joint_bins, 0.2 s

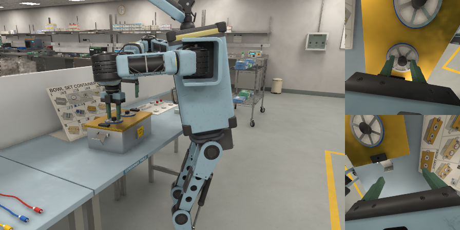R joints 116 51 -112 128 92 -76 8, 348 -212 202, 1 0 -100, 92 -39 1, 102. L joints 98 21 -101 107 85 -80 -26, 383 49 147, 0 1 -100, -92 39 0, 42. Torso joints 507. Base. Camera 128 1250 510, -2 -96 -28, -100 2 1

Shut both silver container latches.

122 130 125 148 115 131 148 154 135 136 132 131 136 123 122 97 128 128 128 128
